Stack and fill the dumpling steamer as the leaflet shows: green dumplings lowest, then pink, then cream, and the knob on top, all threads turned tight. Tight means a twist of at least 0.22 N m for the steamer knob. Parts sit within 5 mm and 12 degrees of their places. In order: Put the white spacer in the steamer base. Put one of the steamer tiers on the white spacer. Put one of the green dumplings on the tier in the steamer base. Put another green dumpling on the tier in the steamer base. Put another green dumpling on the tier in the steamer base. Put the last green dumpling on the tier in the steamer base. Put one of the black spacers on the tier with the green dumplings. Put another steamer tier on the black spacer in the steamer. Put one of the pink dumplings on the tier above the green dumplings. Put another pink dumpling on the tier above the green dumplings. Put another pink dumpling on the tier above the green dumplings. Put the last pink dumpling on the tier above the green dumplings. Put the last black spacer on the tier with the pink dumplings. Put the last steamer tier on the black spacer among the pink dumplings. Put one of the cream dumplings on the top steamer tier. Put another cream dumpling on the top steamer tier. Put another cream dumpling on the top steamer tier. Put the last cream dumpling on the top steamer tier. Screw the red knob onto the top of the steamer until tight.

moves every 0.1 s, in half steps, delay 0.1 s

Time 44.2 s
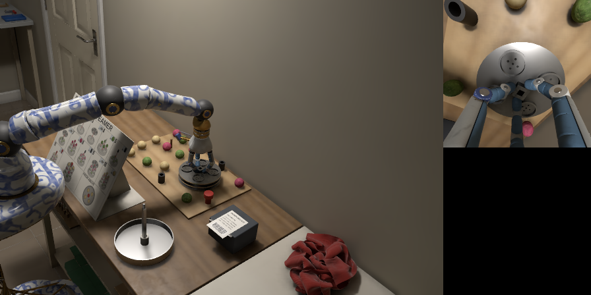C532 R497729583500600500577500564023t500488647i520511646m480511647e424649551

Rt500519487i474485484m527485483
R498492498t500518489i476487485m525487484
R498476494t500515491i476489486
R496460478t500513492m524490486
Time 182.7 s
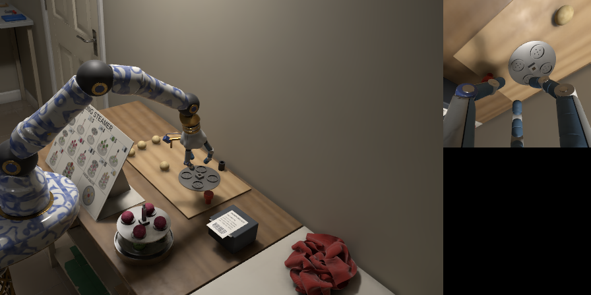C532 R496710568516597516543478587048t500468646i527516646m472516647e424613514

R561526587510530497500
R559526585512528497500
R559528585512528495500
R558528583510526495500
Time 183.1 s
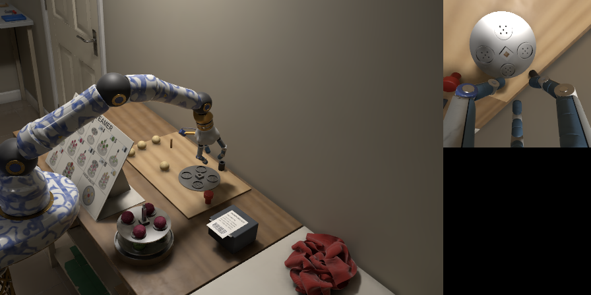C532 R510716589521596520562471572048t500468646i527516646m472516647e434631530

R552528574510524497500
R540530555508518497500
R525526534506510496500
R513516515
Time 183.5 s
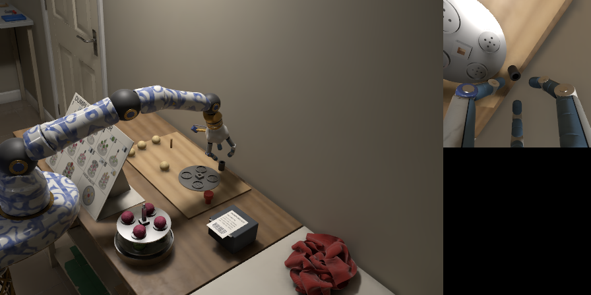C532 R518721601525594522571467563048t500468646i527516646m472516647e438645539

R504506504502502498500
hold
hold
R502516500
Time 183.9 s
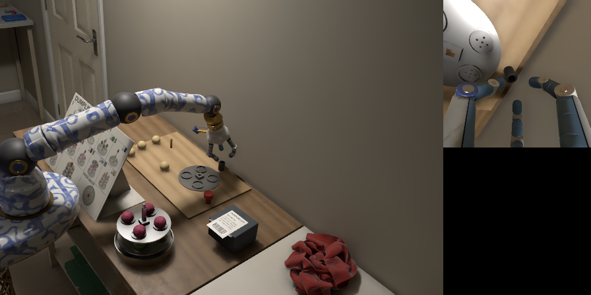C532 R519723602526594522571466561048t500468646i527516646m472516647e438648541

R500532500
R500542500
R498542498
R500536500
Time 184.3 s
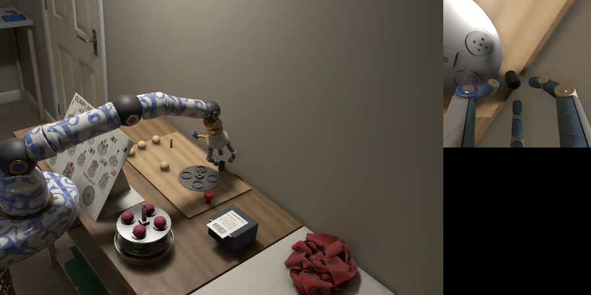C532 R519731602526594523571466561048t500468646i527516646m472516647e439651541

R500526500
R500514500
hold
hold
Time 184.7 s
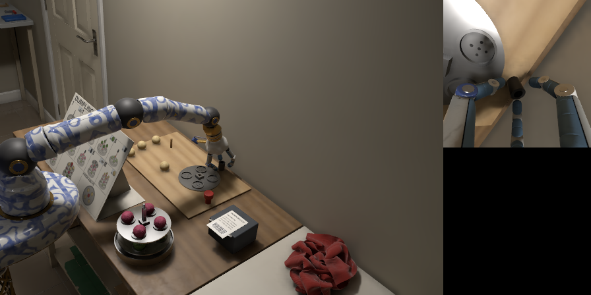C532 R519734602526594523571466561048t500468646i527516646m472516647e440653542

hold
Rt500505500i496498500m505497500
hold
Ri496498500
Rt500505500i496498500m505497500
Ri496498500m505497500
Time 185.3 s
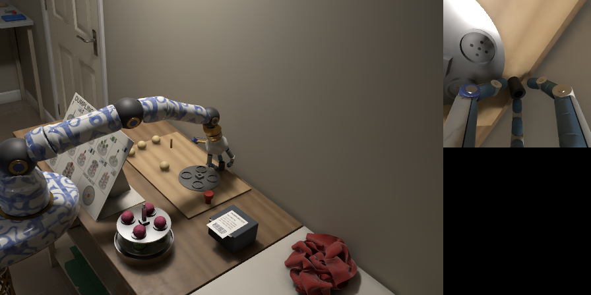C532 R519734602526594523571466561039t500473646i524514646m477514647e440653542

Rt500504500i496498500
Rt500505500i496498500m505497500
Ri496498500m505497500
Rt500505500i496497500m505497500
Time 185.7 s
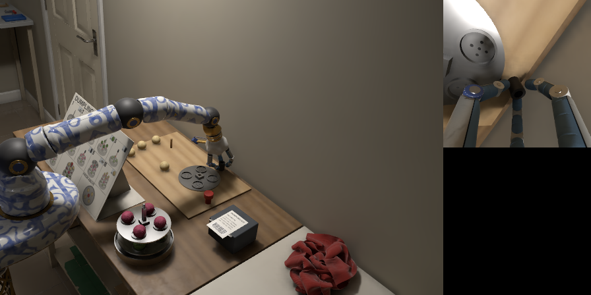C532 R519734602526594523571466561029t500478646i520512646m481511647e440653542

Rt500505500i496497500m505497500
Rt500501500i499499500m502499499
Rt500503498i495497497m506497496
Rt500506496i491495495m510494494
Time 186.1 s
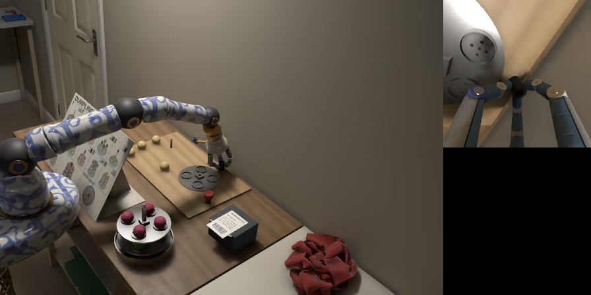C532 R519734602526594523571466561023t500481647i518511647m484509648e440653542

Rt500509496i488494494m512493494
R498492494m511494495
R493478481t500508497i489495495
R487464459
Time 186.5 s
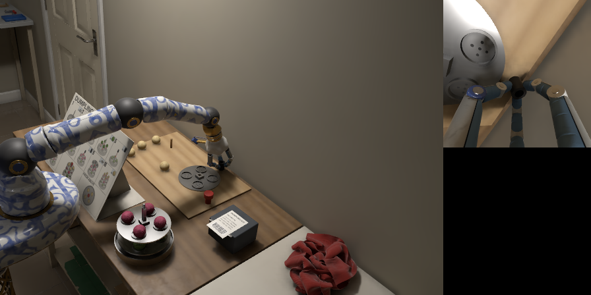C532 R519734601526594522571466561020t500482646i517510646m485508646e440652541

R477458434
R473456414
R469458405
R468460403
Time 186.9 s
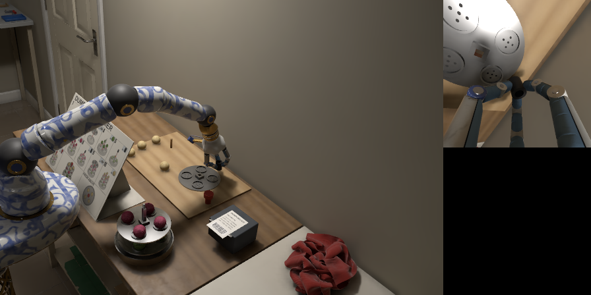C532 R514725586527594523571465561020t500482646i517510646m485508646e435631528

R468462403e474432428
R468462403e469440429
R468462403e465446433
R464462403
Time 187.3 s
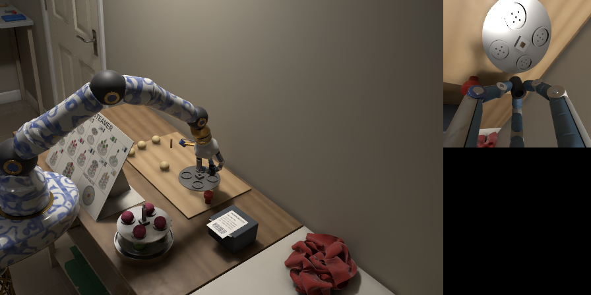C532 R507717566527594523571465561020t500482646i517510646m485508646e428617513

R461462405
R457462406
R453462410
R449462412
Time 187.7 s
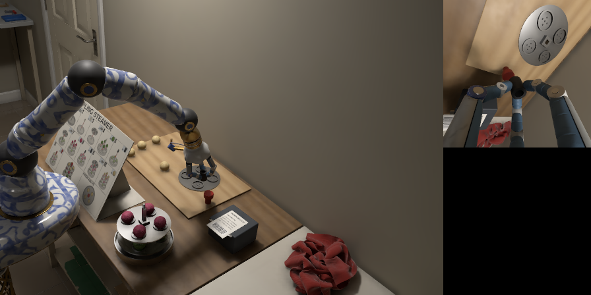C532 R499709546527594523571465561020t500482646i517510646m485508646e417607501

R447460414
R442460417
R438462421
R434462423i490494495m511496495
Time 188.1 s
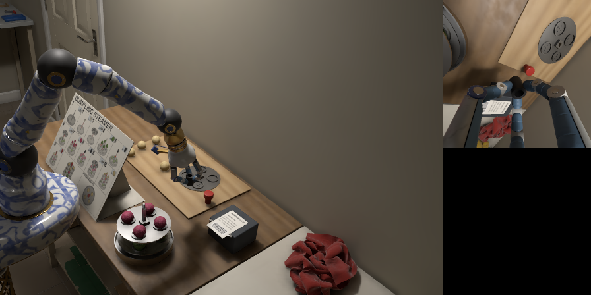C532 R488701530527594522571465561020t500482646i517510646m485508646e405600495

R434462423
R434462423
R432462422
R434466425
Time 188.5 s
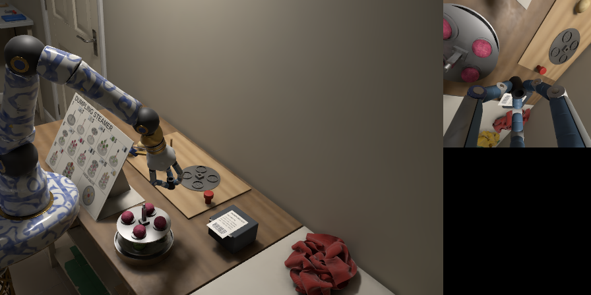C532 R472693511527594522571465561020t500482646i517510646m486508646e383592497

R437470429
R449478440
R463492457
R478500474
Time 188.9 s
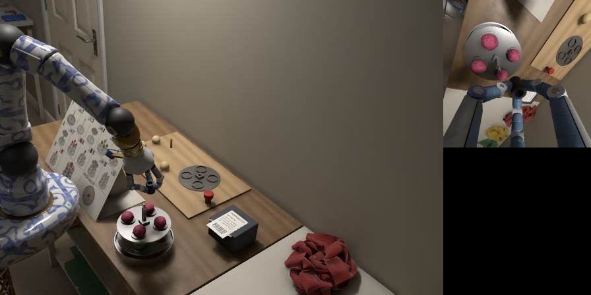C532 R461687498527594522571465561020t500482646i517510646m486508646e375591503

R493502487
R498500498
hold
hold
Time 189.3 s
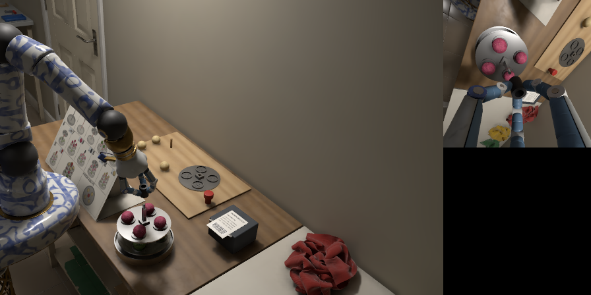C532 R458688495526594522571465561020t500482646i517510646m486508646e374591503

hold
R500516498498500494500
R498532496495500488500
R498534498497500490500
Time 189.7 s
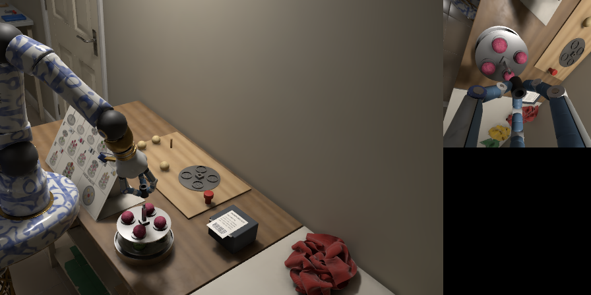C532 R458690494529593522570464561020t500482646i517510646m486509646e373591503

R498526500498500496500
R500514498i489495495m510495495
hold
R500500500
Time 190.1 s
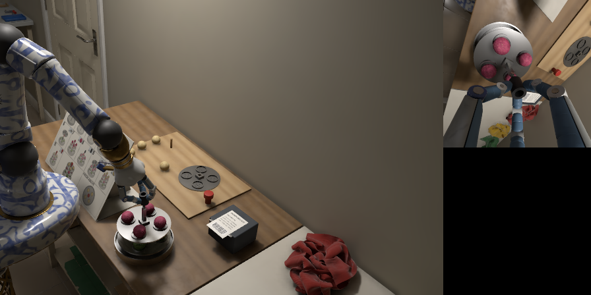C532 R458695494532593521569463562020t500482646i517510646m486508646e374591502

hold
hold
R500502500
R500506500
R500510500
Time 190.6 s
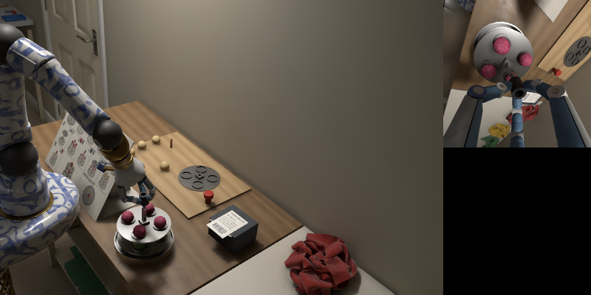C532 R458695494532593520569463562020t500482646i517510646m486508646e374591502

R500510500
R500510500
R500510500
R500512500
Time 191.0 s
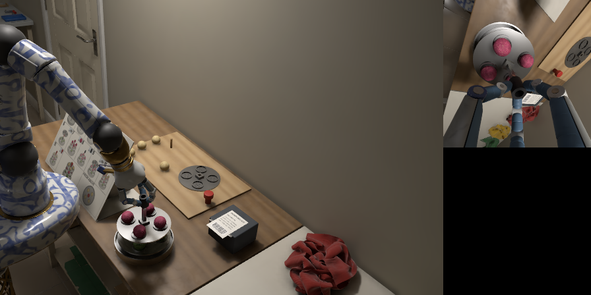C532 R458697494532593520569463562020t500482646i517510646m486508646e376591501

R500512500
R500512500
R500510500
R500498500
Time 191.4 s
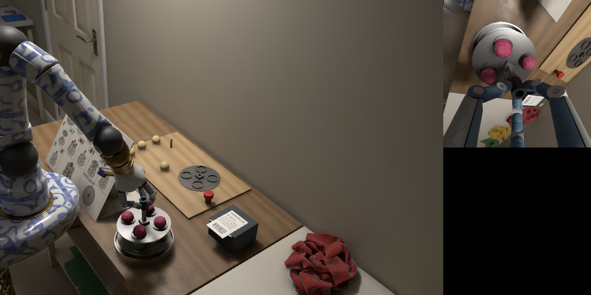C532 R458699494532593520569463562020t500482646i517510646m485509646e377591500

hold
hold
hold
hold
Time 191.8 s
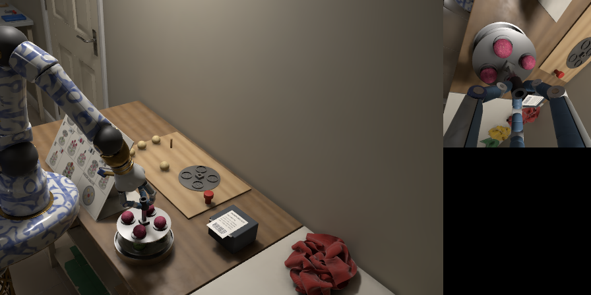C532 R458699494532593520569463562020t500482646i517510646m485508646e377591500

hold
hold
R500500500500500498500
R500498500
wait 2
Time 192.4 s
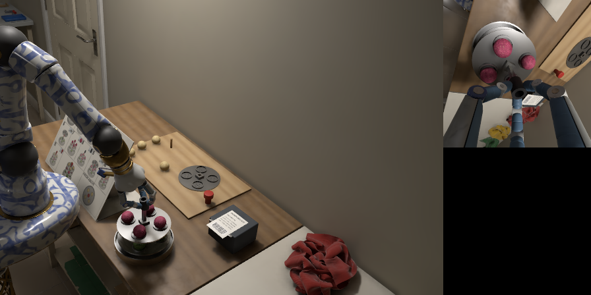C532 R458699494532592520569462562020t500482646i517510646m485508646e377591500

R502502502
R502506502
R500508500
R500500500
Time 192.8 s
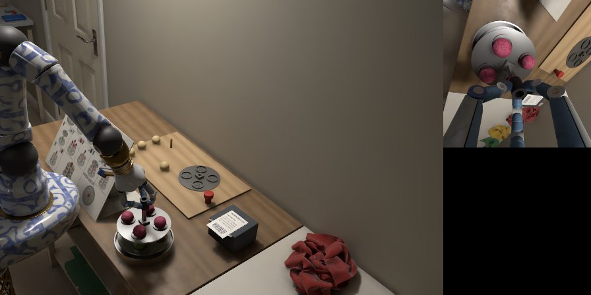C532 R459700494533592520569462562020t500483646i516511646m485509646e377591500

hold
Rm512496495
hold
hold
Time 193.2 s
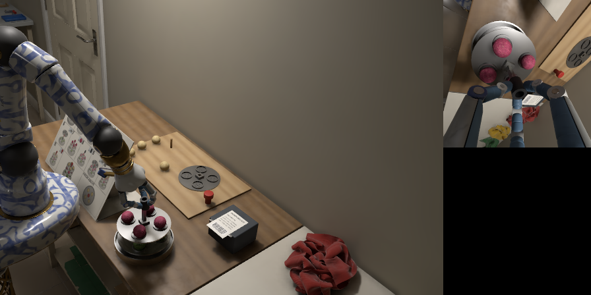C532 R459699494533592520569462562020t500483646i516511646m485509646e377591500

hold
hold
R500498500
Rt500504498i492495497m509497497
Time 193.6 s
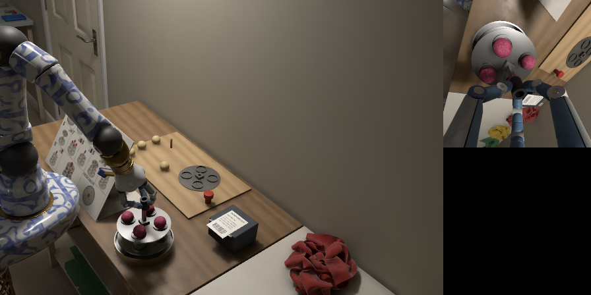C532 R459699494532592520569462562020t500483646i517511646m485509646e377591500

R498498500i493496497m508497497
R496498498i492496496
R496502498i491496496
R498506498
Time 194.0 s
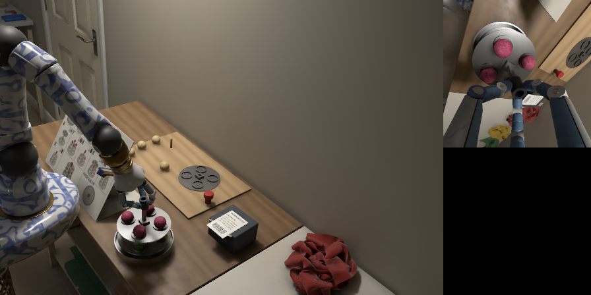C532 R458699494533592520569462562021t500482646i517510646m485509647e376591500

R500508498
R500508500
R500508500
R500508500
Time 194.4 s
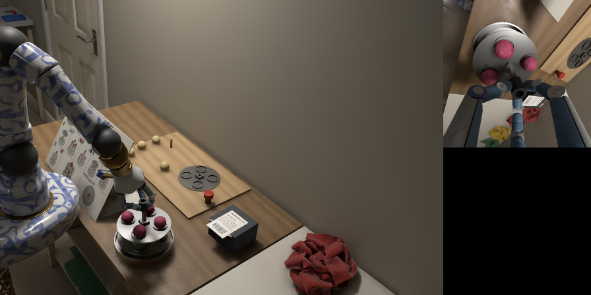C532 R458701494532592521569462562021t500482646i517510646m485509647e378591499

hold
hold
hold
hold
R500516500
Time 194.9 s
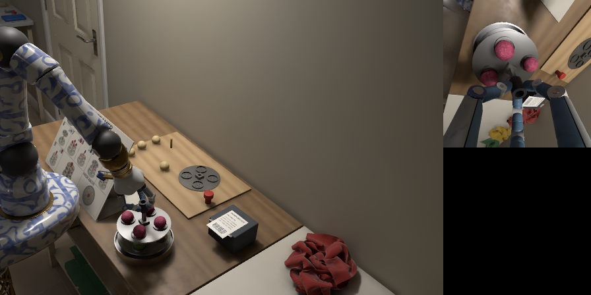C532 R458702494533592520569462562021t500482646i517510646m485509647e378591499

R500530500
R500538500
R500536500
R500530500
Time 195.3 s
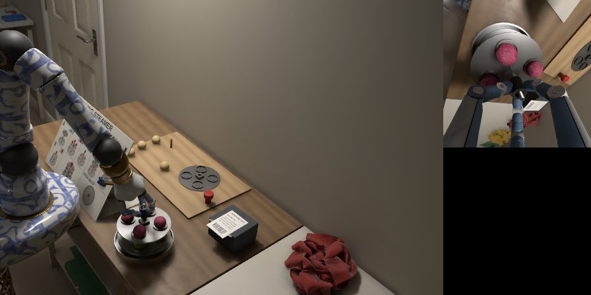C532 R458708494532592521569462562021t500482646i517511646m485509647e381592496

R500524500t500505498i490495496m510496496
R498514500t500504498i491495496m509496496
Rm508497496
Rm510495495
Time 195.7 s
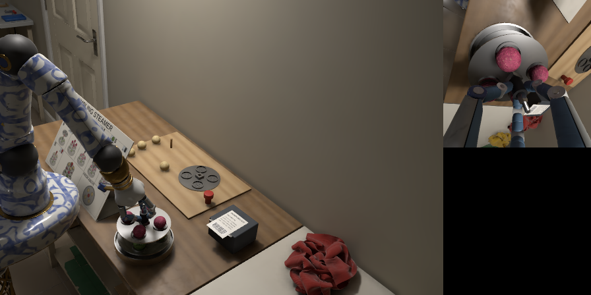C532 R458712494533592520569462562021t500483645i517512646m485510647e385593492

Rt500504498i490493495m511495494
R500500500t501505498i489492495m512494494
hold
Ri489493495
hold
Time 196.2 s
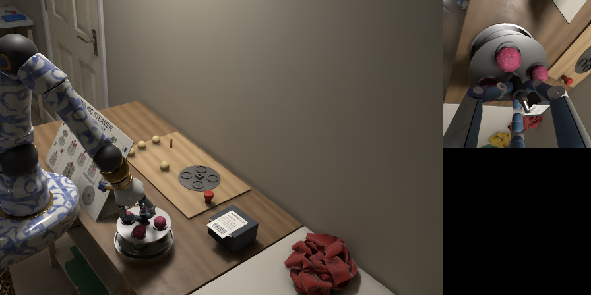C532 R458712494532592520569462562020t500483645i517511646m485509647e385593492

R500500500
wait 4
Rt500502499i495497498m506498498
Rt500499500i500500501m500500501
R500502500i501500500m499501500
Rt500498500i501501500m499501500
Rt500498500i502501499m498501499
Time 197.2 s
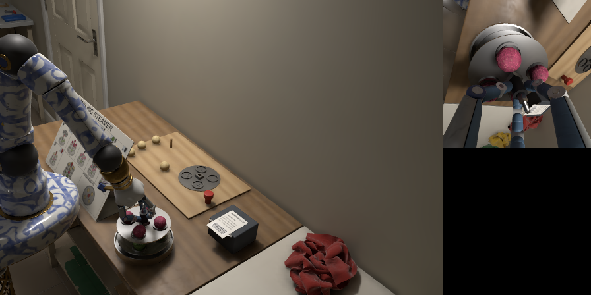C532 R458712494532592520569462562023t500482645i518512647m484510647e385593492

Rt500496500i503501499m497501499
Rt500495501i505502500m494503500
Rt500495501i504501500
Rt500496501i502500501m496502500
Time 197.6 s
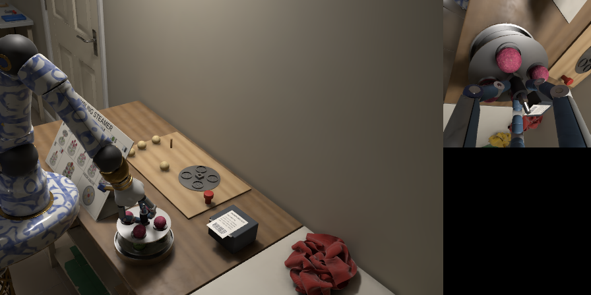C532 R458712494532592520569462562033t500477646i522514646m479513647e385593492

hold
Rt500498500
R500498500
R500486500t500499500
R500470500
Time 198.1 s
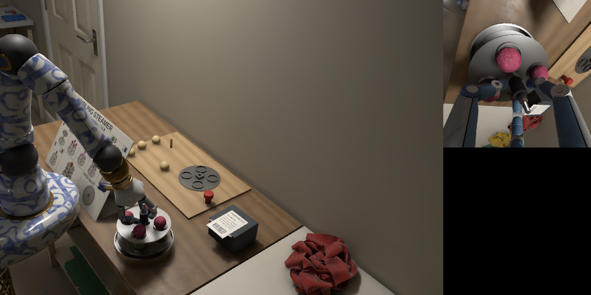C532 R458712494532592520569462562037t500474646i523513647m477514647e385593492

R504446506500500502500
R511424513
R526422530498500504500
R540438551496500506500
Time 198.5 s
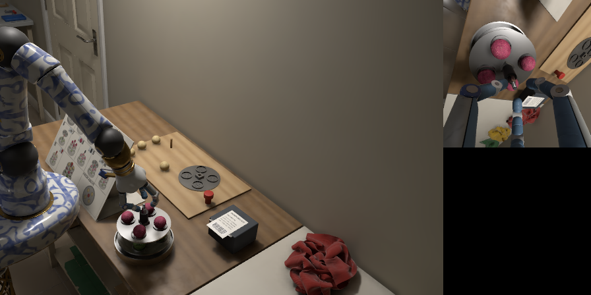C532 R459699496532593520569463562037t500474646i523513647m477514647e378591499

R555466567495500510500
R562492577495500510500
R564510579495500510500
R562522581495502508500
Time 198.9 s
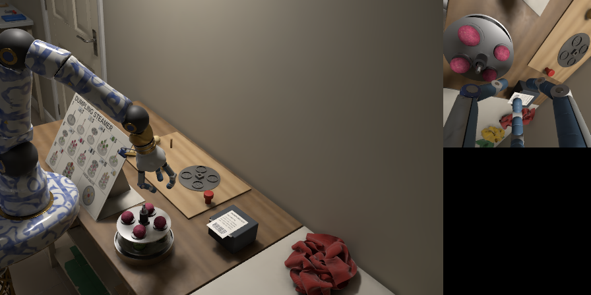C532 R471693510525595516571471563037t500474646i523513647m477514647e383592499

R560526583495502508500
R555528585495502508500
R549528586495500508500
R543528588495500508500
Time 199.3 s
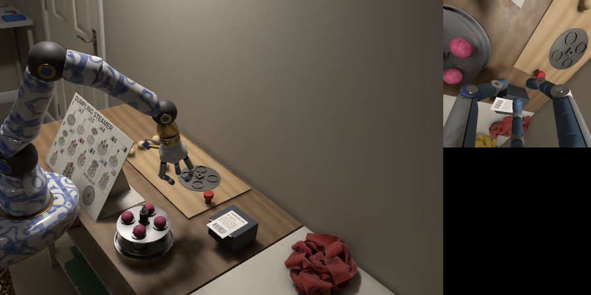C532 R484700530517598511574480564037t500474646i523513647m477514647e406600499

R539528591493502508500
R535530593493502508500e571546542
R529530595495500508500
R523528594495500508500
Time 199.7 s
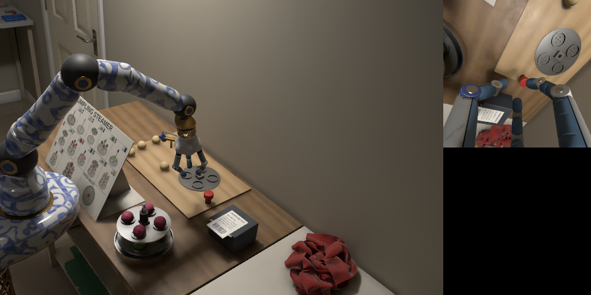C532 R491706550510599507576488564037t500474646i523513647m477514647e421610508

R518528598495500508500
R516532598495500508500
R517540592495500508500
R515548587496502506500
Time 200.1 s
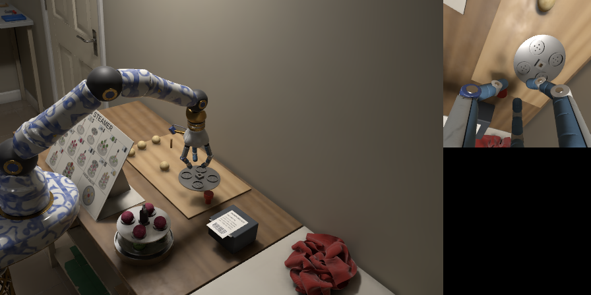C532 R495713570503600502576496565037t500474646i523513647m477514647e432623522

R512558575498502506500
R510568557498500504500
R507564533
R503552512
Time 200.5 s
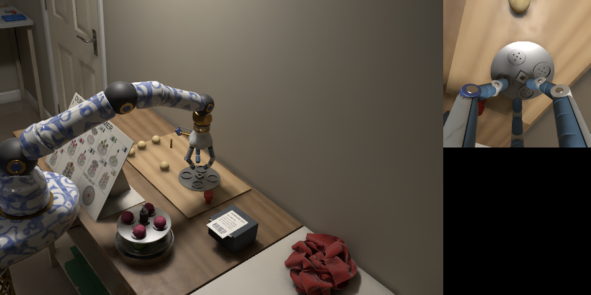C532 R497725582500600500577501564037t500474646i523513647m477514647e437636532

R500530502
R500512500
R500502500500500500500
hold
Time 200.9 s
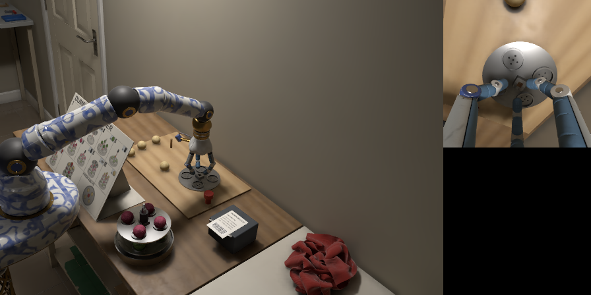C532 R497731583500600500577500564037t500474646i523513647m477514647e438640534

hold
Ri499499500m500499500
R500502498t500501500i497498499m502498499
R500506498t500505498i493496497m507496497
R500510500t500501500i498499499m502499499
R498510500t500503499i495497498m505497498
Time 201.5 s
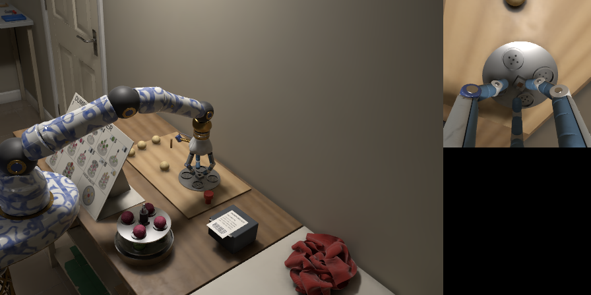C532 R497731583500600500577500564029t500476645i519511645m481511645e438641534

R498510500t500498502i504502502m497502502
R500510500t500499501
R500510500
R500510500
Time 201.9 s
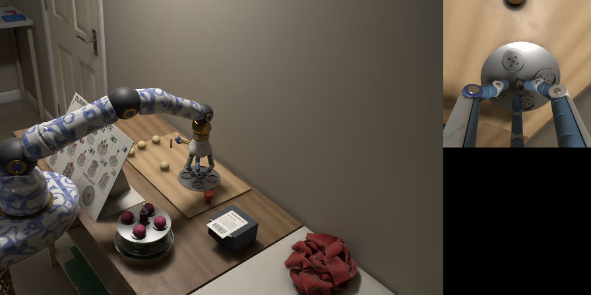C532 R497734583500600500577500564032t500475647i521512647m479512646e439642535

R500510500
R500510500
R500508500
R500508500
